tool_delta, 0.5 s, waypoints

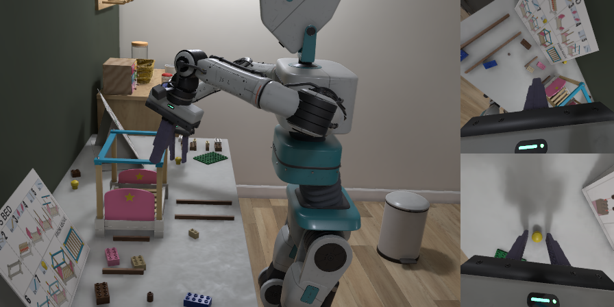R -182 747 2035, 0 100 0, -90 0 44, 48. L -159 427 1164, -32 94 13, -86 -35 38, 0. Base. Camera 772, 2 33 94, 100 -6 0

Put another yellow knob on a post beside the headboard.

R500500502500500500460 L500499500500500500500
